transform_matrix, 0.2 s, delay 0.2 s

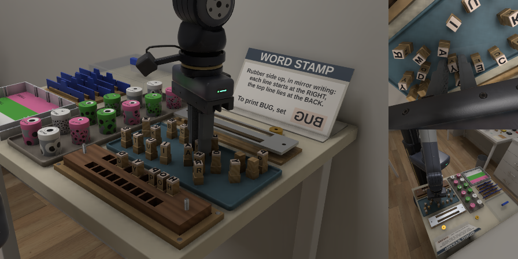R 407 -266 34, 0 1 -100, 64 76 0, 18. Base. Camera -165 -457 333, 86 30 -41, 34 -94 1
matrix: -0.765 0.644 -0.002 0.407 0.644 0.765 0.007 -0.266 0.006 0.004 -1.000 0.034; gripper: 0.018
base: 0.000 0.000 0.000

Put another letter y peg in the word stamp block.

matrix: -0.759 0.651 -0.002 0.407 0.651 0.759 0.006 -0.266 0.005 0.004 -1.000 0.034; gripper: 0.009
